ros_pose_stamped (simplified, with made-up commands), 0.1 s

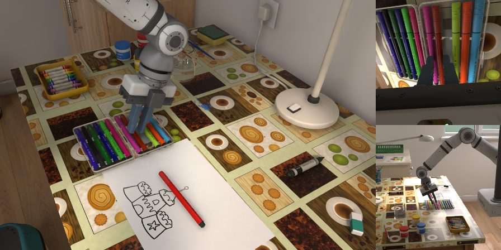R 101 532 780, 1 -37 -93, 0 93 -37, 15. Camera 636 333 1263, -65 41 -64, 51 86 3
pose: {position: {x: 0.1005, y: 0.5319, z: 0.7798}, orientation: {x: 0.000, y: 0.982, z: -0.188, w: 0.003}}
gripper: {position: 0.0150}

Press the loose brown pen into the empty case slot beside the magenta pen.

pose: {position: {x: 0.1008, y: 0.5362, z: 0.8196}, orientation: {x: 0.000, y: 0.982, z: -0.186, w: 0.005}}
gripper: {position: 0.0450}
